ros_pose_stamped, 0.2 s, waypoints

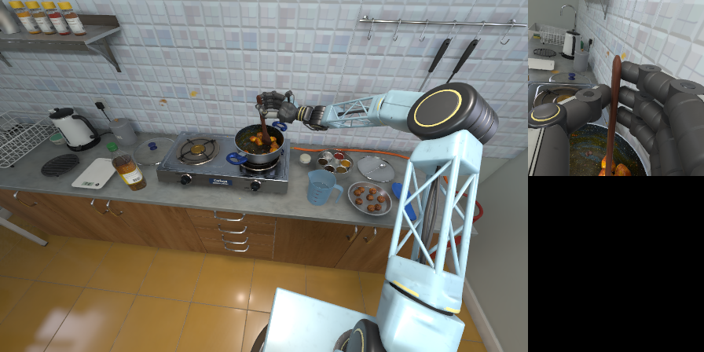R 852 472 371, 20 98 -3, 96 -19 20, 1, tips 0 -15 175, 30 10 178, 0 9 177, -30 9 178. Base. Head 16 48. Camera 17 225 846, 65 18 -74, 27 -96 0
pose: {position: {x: 0.8518, y: 0.4720, z: 0.3714}, orientation: {x: -0.507, y: -0.507, z: -0.580, w: 0.387}}
gripper: {position: 0.0013}
thumb: {thumb_x: 0.0000, thumb_y: -0.0154, thumb_z: 0.1749}
index: {index_x: 0.0303, index_y: 0.0098, index_z: 0.1776}
middle: {middle_x: 0.0000, middle_y: 0.0092, middle_z: 0.1773}
ring: {ring_x: -0.0303, ring_y: 0.0086, ring_z: 0.1775}
base: {forward: 0.0000, left: 0.0000, turn_left: 0.000}
head: {pan: 0.275, tilt: 0.832}

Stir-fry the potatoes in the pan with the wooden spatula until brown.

pose: {position: {x: 0.8264, y: 0.4451, z: 0.3731}, orientation: {x: -0.515, y: -0.503, z: -0.576, w: 0.388}}
gripper: {position: 0.0000}
thumb: {thumb_x: 0.0000, thumb_y: 0.0106, thumb_z: 0.1610}
index: {index_x: 0.0303, index_y: -0.0079, index_z: 0.1700}
middle: {middle_x: 0.0000, middle_y: -0.0078, middle_z: 0.1682}
ring: {ring_x: -0.0303, ring_y: -0.0043, ring_z: 0.1719}
